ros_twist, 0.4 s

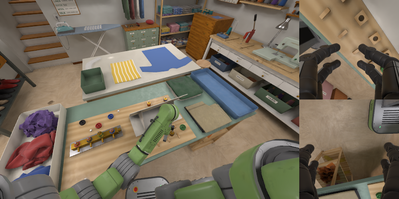R 106 -497 158, 0 0 -100, 0 100 0, 126, tips 18 -74 147, 18 74 147, -18 74 147, -18 -74 147. L 386 -126 144, -1 2 -100, 90 -44 -2, 33, tips 19 24 147, 18 -25 147, -18 -25 147, -18 25 147. Base. Camera 109 -10 832, 64 -6 -76, -10 -99 0

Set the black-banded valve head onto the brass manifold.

right_twist: {linear: {x: 0.000, y: 0.000, z: 0.000}, angular: {x: 0.00, y: 0.00, z: 0.00}}
right_gripper: {position: 0.126}
right_thumb: {thumb_x: 0.000, thumb_y: 0.000, thumb_z: 0.000}
right_index: {index_x: 0.000, index_y: 0.000, index_z: 0.000}
right_middle: {middle_x: 0.000, middle_y: 0.000, middle_z: 0.000}
right_ring: {ring_x: 0.000, ring_y: 0.000, ring_z: 0.000}
left_twist: {linear: {x: 0.101, y: -0.176, z: -0.034}, angular: {x: 0.00, y: 0.01, z: 0.48}}
left_gripper: {position: 0.033}
left_thumb: {thumb_x: 0.000, thumb_y: 0.000, thumb_z: 0.000}
left_index: {index_x: 0.000, index_y: 0.000, index_z: 0.000}
left_middle: {middle_x: 0.000, middle_y: 0.000, middle_z: 0.000}
left_ring: {ring_x: 0.000, ring_y: 0.000, ring_z: 0.000}
cmd_vel: {linear: {x: 0.000, y: 0.000}, angular: {z: 0.000}}
